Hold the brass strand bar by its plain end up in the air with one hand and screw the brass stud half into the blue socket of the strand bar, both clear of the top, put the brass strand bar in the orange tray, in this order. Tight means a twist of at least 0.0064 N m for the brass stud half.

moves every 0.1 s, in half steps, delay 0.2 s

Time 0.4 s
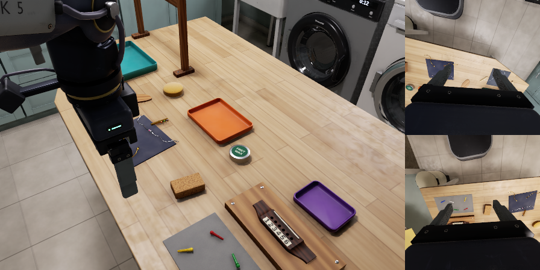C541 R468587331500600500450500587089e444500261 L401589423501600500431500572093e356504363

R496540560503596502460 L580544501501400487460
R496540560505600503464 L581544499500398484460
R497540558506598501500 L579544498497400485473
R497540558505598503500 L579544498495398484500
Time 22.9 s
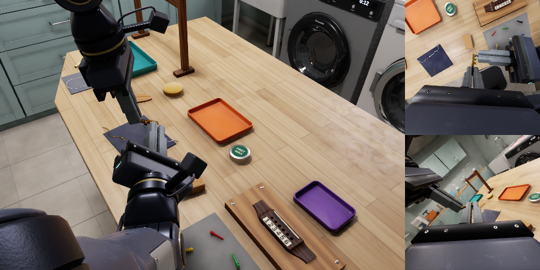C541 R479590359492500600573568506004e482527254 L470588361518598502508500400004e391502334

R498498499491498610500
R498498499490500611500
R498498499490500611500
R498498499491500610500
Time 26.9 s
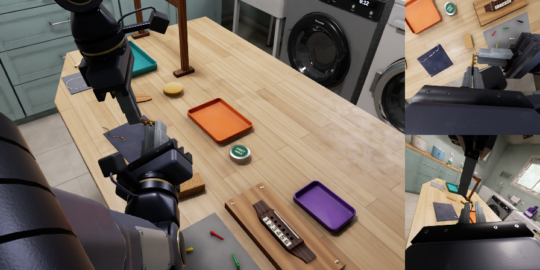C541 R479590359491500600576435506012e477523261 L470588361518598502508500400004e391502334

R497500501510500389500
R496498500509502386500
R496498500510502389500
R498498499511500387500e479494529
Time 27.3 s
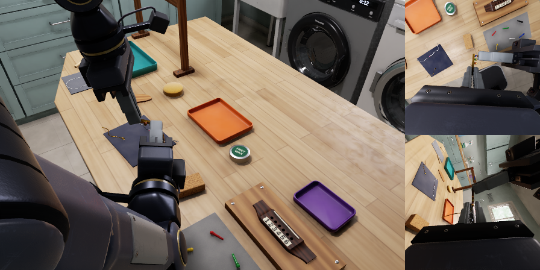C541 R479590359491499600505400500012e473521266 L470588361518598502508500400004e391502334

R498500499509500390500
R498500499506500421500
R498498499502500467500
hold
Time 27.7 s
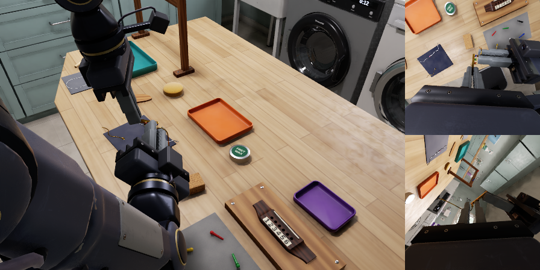C541 R479590359491500600431428493012e469519271 L470588361518598502508500400004e391502334

R498498499500502500488
hold
hold
hold
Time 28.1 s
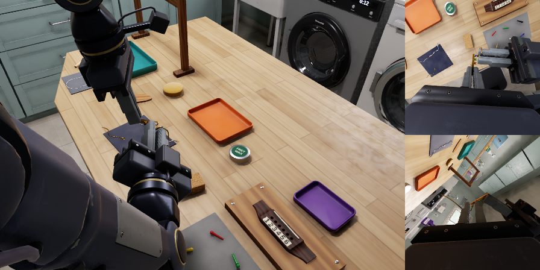C541 R479590359492500600426433493012e468519272 L470588361518598502508500400004e391502334

hold
hold
R498498499501500503500
R498498499498500533500
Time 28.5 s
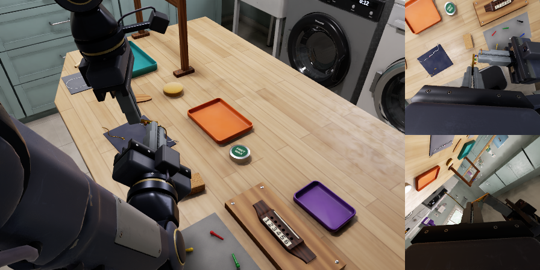C541 R479590359492500600426433494004e468519272 L470588361518598502508500400004e391502334

R498500499494498577500
R498500499492498604500
R498498499490500611500
R498498499491500610500
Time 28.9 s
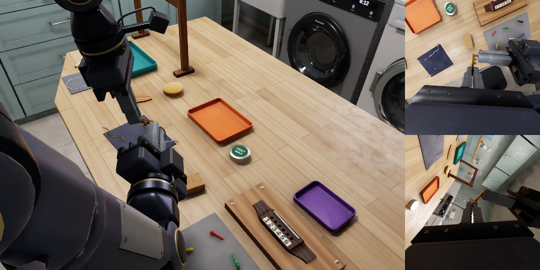C541 R479590359491499600456410496004e470519270 L470588361518598502508500400004e391502334

R498498499492500612500
R498500499491498610500
R498498499490498611500e514508483
R498498499490500611500
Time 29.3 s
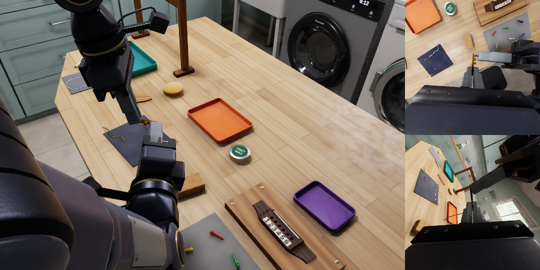C541 R479590359492499600536407502004e474521265 L470588361518598502509500400004e391502334

R498498499491500610500 L498498499
R498498499491500614500
R498498499490500611500
R497498498491498610500
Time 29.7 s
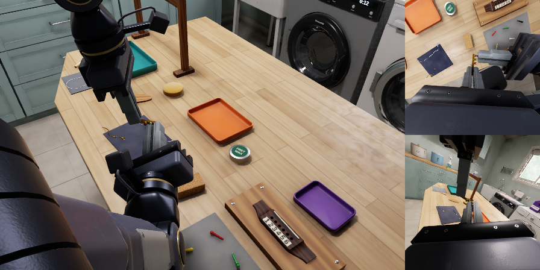C541 R479590359491500600593464508004e477523260 L470588361518598502508500400004e391502334

R497498498492498612500
R497500501491500610500
R497498501491500610500
R497498498491500610500
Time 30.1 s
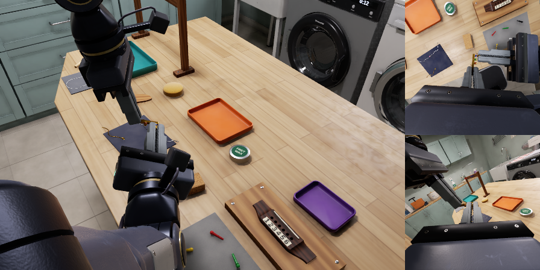C541 R479590359491499600589546508004e481526255 L470588361518598502508500400004e391502334

R497498498491498610500e513514485
R496498500491498610500
R497498501490498611500
R498498499490500611500
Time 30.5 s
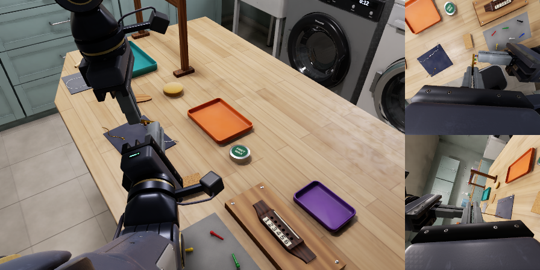C541 R479590359491499600527596503004e484529251 L470588361517598502508500400004e391502334

R498498499492500612500
R497498498492500612500
R496498500491498610500
R496498500491498610500
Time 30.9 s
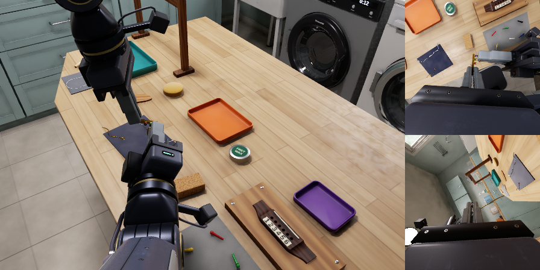C541 R479590359492499600447584496004e488534247 L470588361518598502508500400004e391502334

R497498501491498610500
R498498499495498578500
R498498499498500533500
R497498501499500506500
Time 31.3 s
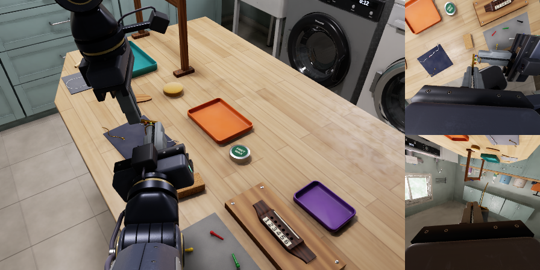C541 R479590359491500600403521492004e491539242 L470588361518598502509500400004e391502334

hold
hold
R497498498500500500510
R497498498500500500508
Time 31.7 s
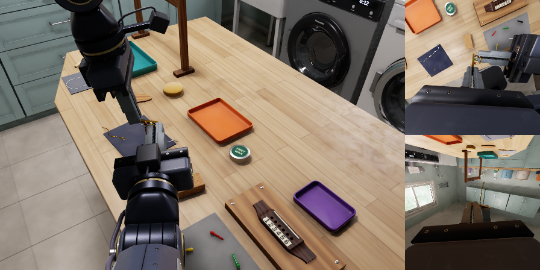C541 R479590359491500600401514492004e492540241 L470588361518598502509500400004e391502334

hold
hold
hold
hold
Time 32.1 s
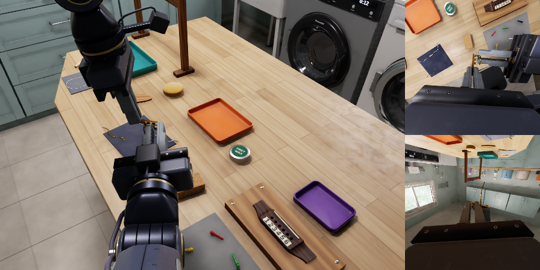C541 R479590359491500600401514492012e492540241 L470588361518598502508500400004e391502334

R498498499503500483500
R498498499505500441500
R497498501508500404500
R497500501509502390500
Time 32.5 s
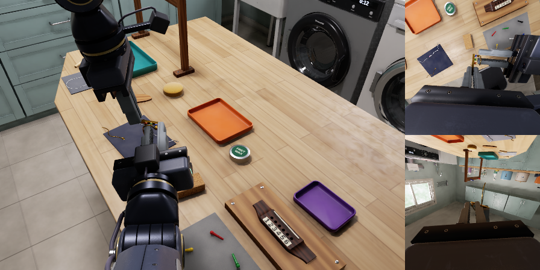C541 R479590359491499600403524492012e492540241 L470588361518598502508500400004e391502334

R497500501510502389500
R498498499509500386500
R498498499509500390500e481474526
R498498499509502390500
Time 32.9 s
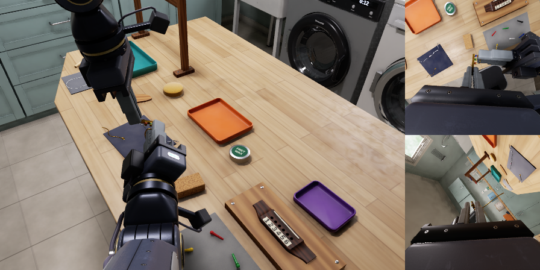C541 R479590359491499600451587496012e489535245 L470588361518598502508500400004e391502334

R497498501510502389500
R497500501510500389500
R500500500509500390500
R498498499509502390500
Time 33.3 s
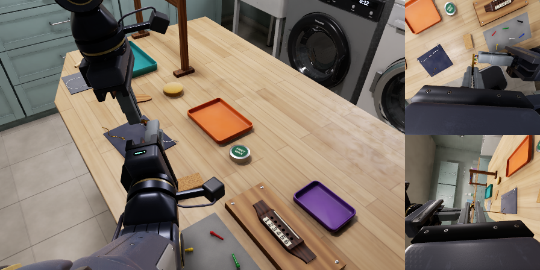C541 R479590359491500600531595503012e485530250 L470588361518598502508500400004e391502334

R498498499510502389500
R497500501510500389500
R497500501510500389500
R498498499510500389500
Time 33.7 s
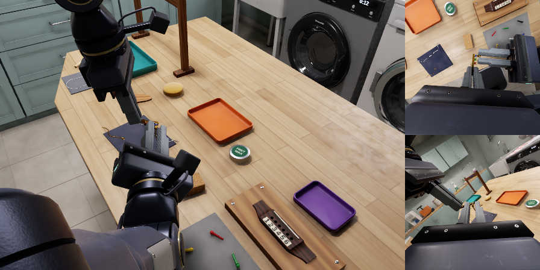C541 R479590359492500600591541508012e482526255 L470588361518598502508500400004e391502334

R498498499509500386500
R498498499510502389500
R497498501511502387500
R496500500509500390500e480488528
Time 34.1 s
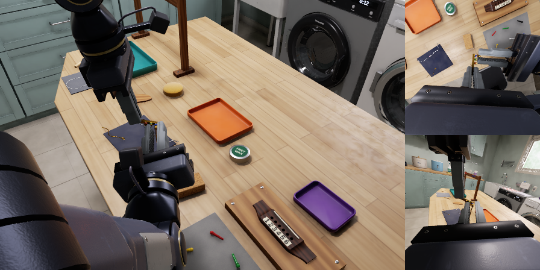C541 R479590359491500600591460508012e478524259 L470588361518598502508500400004e391502334

R497498501508500388500
R498498499509500390500
R498500499510500389500
R498500499510500389500
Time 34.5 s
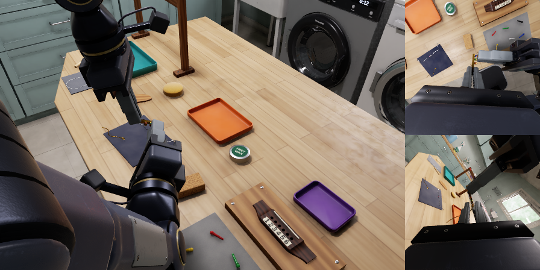C541 R479590359491500600533405502012e474521264 L470588361518598502508500400004e391502334

R498498499510502389500
R498498499510502389500
R496500500508500404500
R497500501504500447500
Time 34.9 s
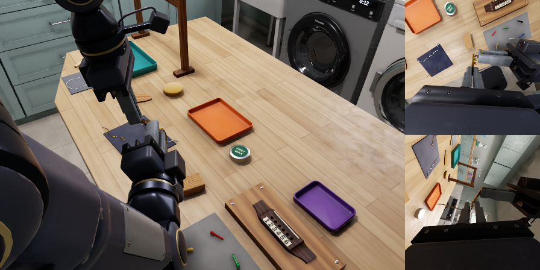C541 R479590359491499600453412495012e471520269 L470588361518598502508500400004e391502334

R498498499502500485500
hold
R498498499500500500488
hold
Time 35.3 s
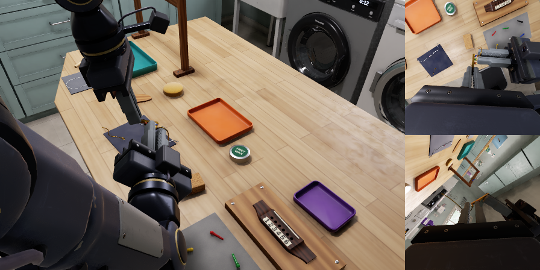C541 R479590359491499600426433493012e468519272 L470588361518598502508500400004e391502334

hold
R498498499
hold
hold
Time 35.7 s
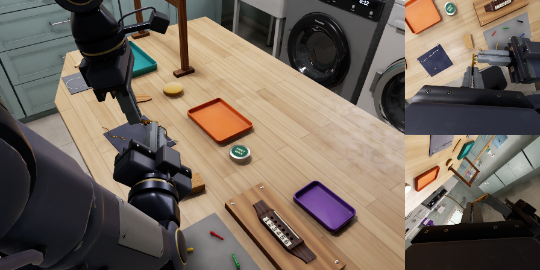C541 R479590359491499600426433493004e468519272 L470588361518598502508500400004e391502334

R498498499499500518500
R498498499495500559500
R498498499492500596500e513504485
R498498499491500610500
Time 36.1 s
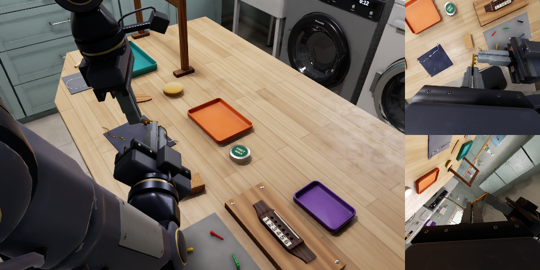C541 R479590359491499600434425494004e469519271 L470588361518598502508500400004e391502334

R498500499491500610500
R498498499491500610500
R498498499491498610500
R498498499492498612500
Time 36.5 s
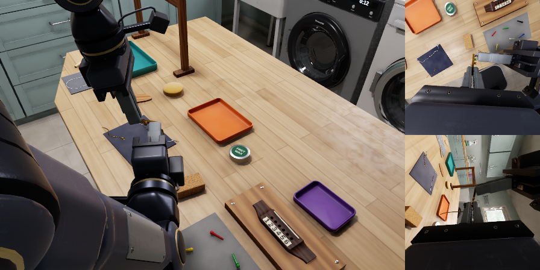C541 R479590359492499600508400500004e472521267 L470588361518598502509500400004e391502334

R498500499491500610500
R498500499490500611500
R498498499489500613500
R498498499491498610500e513510485 L498498499500500500500
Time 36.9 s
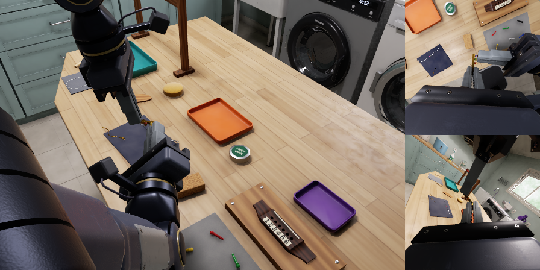C541 R479590359492499600579439506004e476523262 L470588361518598502509500400004e391502334

R498498499490498611500
R497500501490500611500
R497498498491500610500
R497498498492500612500
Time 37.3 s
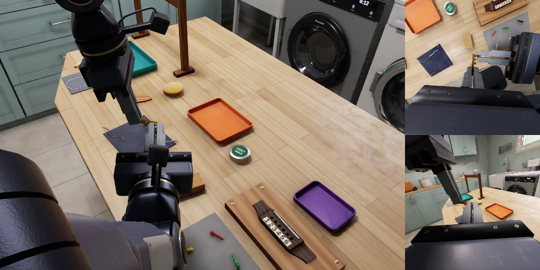C541 R479590359491500600598517509004e480525258 L470588361517598502509500400004e391502334

R498498499491500610500
R496498500490498611500
R496498500490498611500
R496498500492500612500
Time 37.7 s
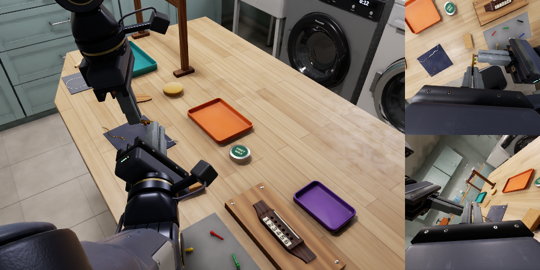C541 R479590359492500600554584505004e483528253 L470588361517598502508500400004e391502334

R497498498491500610500
R497498498492498612500
R496498500492498612500
R497498501492498612500
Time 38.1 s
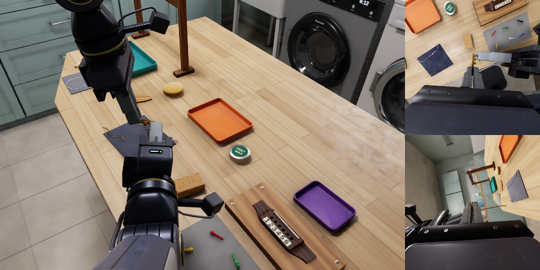C541 R479590359492500600474597498004e487532248 L470588361517598502508500400004e391502334

R497496501490498611500e512520482
R497496498491500610500
R497496498494500593500
R497498498497498551500
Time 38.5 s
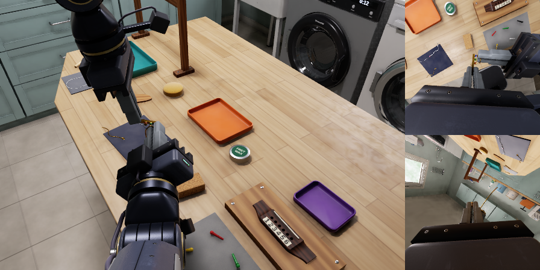C541 R479590359491500600411545492004e490537243 L470587361518598502509500400004e391502334

R497498501
L497500501
hold
R498498499500500500510
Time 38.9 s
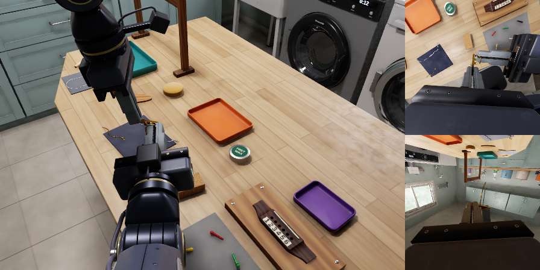C541 R479590359491500600401514491004e491540241 L470588361518598502508500400004e391502334

R498498499500500500508
hold
hold
R498498499502500492500
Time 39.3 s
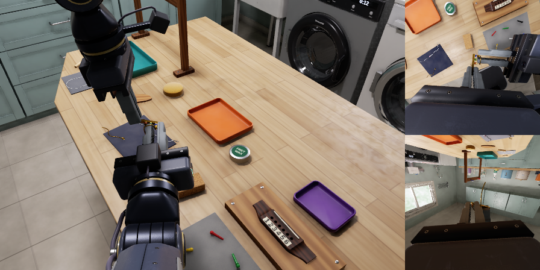C541 R479590359491500600401514491014e491540241 L470588361517598502508500400004e391502334

R498498499505502455500
R497500501508502413500
R496500500509500393500
R497498501508500388500
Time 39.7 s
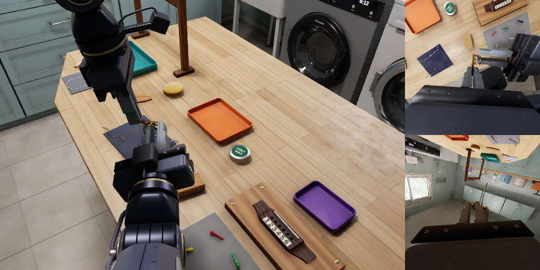C541 R479590359492499600407536492012e491539242 L470588361517598502509500400004e391502334

R498498499509502386500
R498498499510502389500
R498500499509500390500
R497498501509500386500
